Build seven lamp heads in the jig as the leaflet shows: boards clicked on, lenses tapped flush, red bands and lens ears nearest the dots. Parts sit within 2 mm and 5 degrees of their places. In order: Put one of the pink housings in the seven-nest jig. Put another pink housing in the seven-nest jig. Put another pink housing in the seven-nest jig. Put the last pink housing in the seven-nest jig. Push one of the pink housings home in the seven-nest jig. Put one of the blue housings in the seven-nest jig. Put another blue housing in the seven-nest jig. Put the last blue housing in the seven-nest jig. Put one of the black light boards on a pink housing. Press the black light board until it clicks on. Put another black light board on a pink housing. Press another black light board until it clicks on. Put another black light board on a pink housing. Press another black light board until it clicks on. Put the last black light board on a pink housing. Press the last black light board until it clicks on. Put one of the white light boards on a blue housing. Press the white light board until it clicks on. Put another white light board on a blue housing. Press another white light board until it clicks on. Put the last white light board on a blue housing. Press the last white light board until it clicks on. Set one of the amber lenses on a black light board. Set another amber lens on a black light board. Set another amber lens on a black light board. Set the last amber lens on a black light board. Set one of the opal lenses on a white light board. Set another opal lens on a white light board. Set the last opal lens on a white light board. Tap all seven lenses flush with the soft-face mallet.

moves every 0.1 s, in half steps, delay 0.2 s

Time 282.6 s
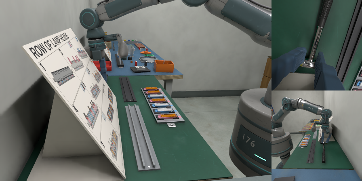C520 R468568450513599500599487504026e549477429

R506514496
R506528496500498500500
R506536496
R506534498
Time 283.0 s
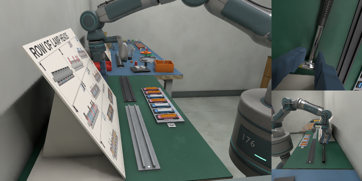C520 R468572450513599500599487504026e548478429

R504522498500500502474
R502508498
hold
hold
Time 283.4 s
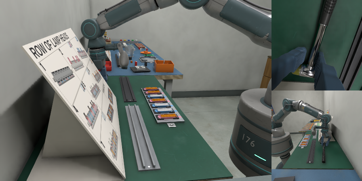C520 R469577449513599500599487505021e548479429

hold
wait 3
R502476500
R506450500
R534406504
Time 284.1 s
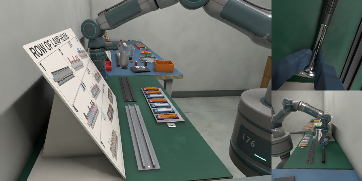C520 R469577449513599500599487505014e548479429

R564380508
R578388510500508496500
R576424508502518486500
R558464503502538472500
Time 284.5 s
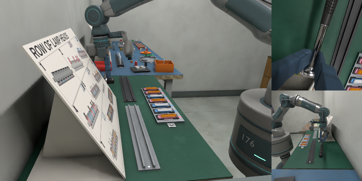C520 R474562450512599500599488505014e555467429

R546486499499556462500
R548498498494568454500
R561498499489570453500
R575496498483572457500
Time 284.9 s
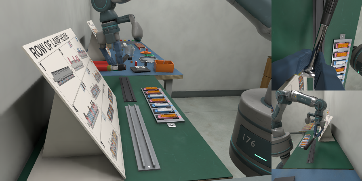C520 R487552451527596496594472480014e558464430

R586496497478572459500
R592496497474574461500
R591498496469574464500
R583498493464574469500
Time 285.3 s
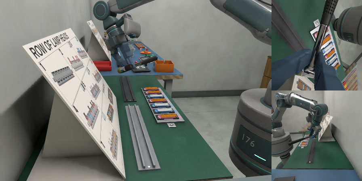C520 R503552451547580462555440442014e558470443

R575496493461574473500
R559496491457576479500
R544496492457576484500
R531496491455576490500
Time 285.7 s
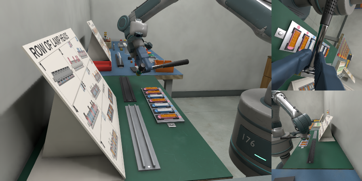C520 R519552449530556423508418443014e569465456

R521496493453576495500
R515498494457572500500
R512500498463564503500
R509504498475542504500
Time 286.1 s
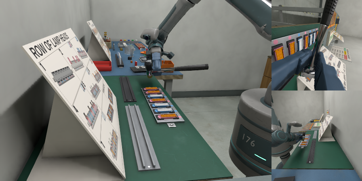C520 R524551447484527405480405476014e580462466

R506510500489522502500
hold
hold
R504496498
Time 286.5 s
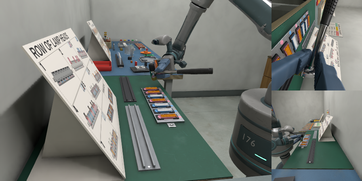C520 R525553447459512410479402496014e583463470

hold
R503504500
R503544500
R503580500497500500500
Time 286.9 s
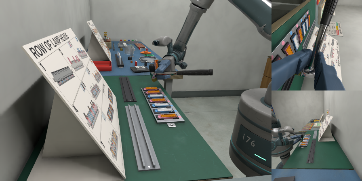C520 R525553447459512410479402496014e583463470

R503566500
R500528500503502497500
R494486497
R493446496
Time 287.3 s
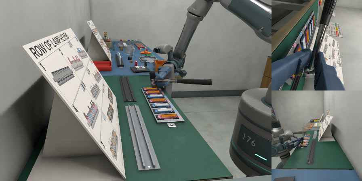C520 R526561448458508409485401498014e580471474

R498440496
R507464495
hold
hold
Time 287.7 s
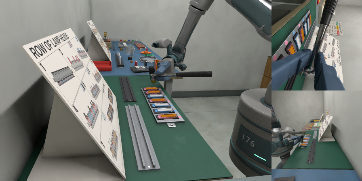C520 R525554447459512410478402496014e583464470

R503544500
R503584500
R500572500
R500528500
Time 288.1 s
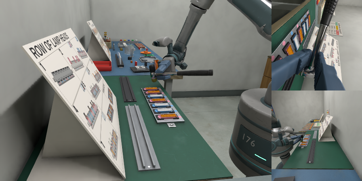C520 R525556447459512410479402496013e583465471

R494484497
R494444497
R498438496
R505464497
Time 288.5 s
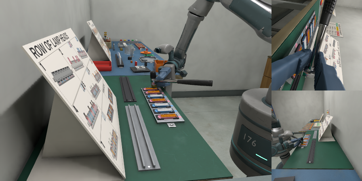C520 R525559448458511410480402497014e582466472

hold
hold
R506494478
R510494458
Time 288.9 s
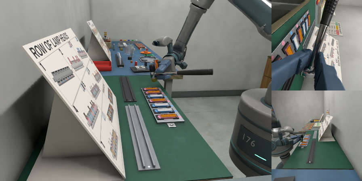C520 R525553447459512410479402497013e583463470

R511494446
R511504451
R508544470
R505580488
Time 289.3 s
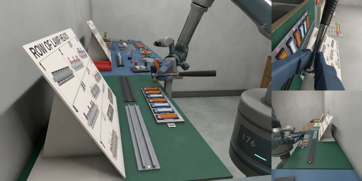C520 R526553439458512410479402497013e583460466

R501566499
R500526500
R496482499
R496442499
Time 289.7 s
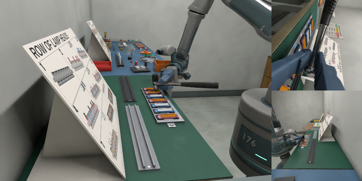C520 R528561437458508410484401498014e579468470

R500438497
R505466497
hold
hold
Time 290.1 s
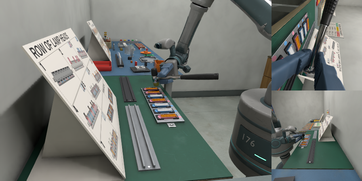C520 R527554437459513410478402496013e582460465

R506496481
R507494458
R511496427
R514496408
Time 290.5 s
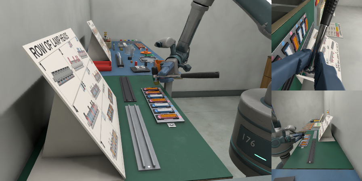C520 R527553436459512410479402497013e582460465

R515496417
R511504443
R507544474
R504580490
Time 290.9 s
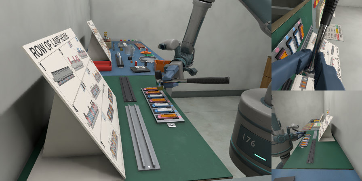C520 R529553419458512410479402497013e580456458

R501564499
R503524500
R496482499502500489500
R496442499
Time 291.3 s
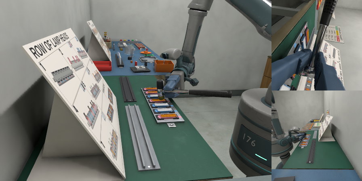C520 R531561416458508410485401498014e574464461

R500436497
hold
hold
hold
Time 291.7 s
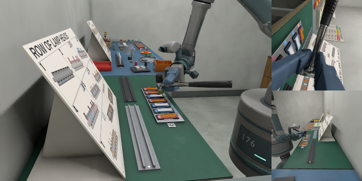C520 R530554416459512410479402497014e579456456

R505496470
R513496434
R519496388
R522496367
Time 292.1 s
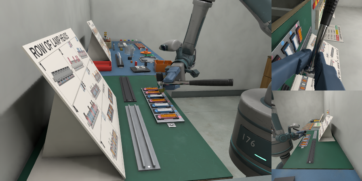C520 R530553415459511410479402497013e579455455

R521496380
R518504414
R510544455
R505580486
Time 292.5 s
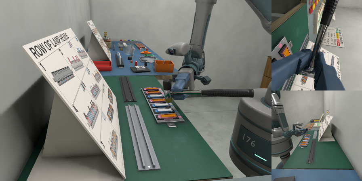C520 R533553390458512410479402497013e574452442

R503566500
R501526501
R496482499
R494442500
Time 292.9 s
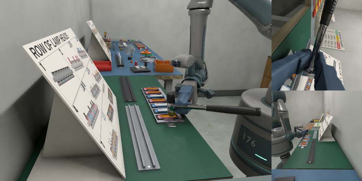C520 R535561385458507409486401499014e564462443

R499438499
R507466498
hold
hold
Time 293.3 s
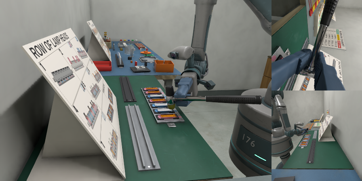C520 R534553385459512410479402496013e573452438

R498496520
R497496540
R494496551
R494504546
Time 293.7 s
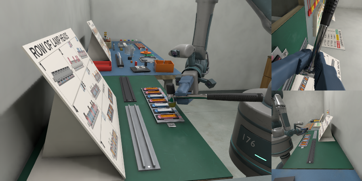C520 R534553387459511410479402497013e574452441

R497544527
R499580510
R501566499
R501526499
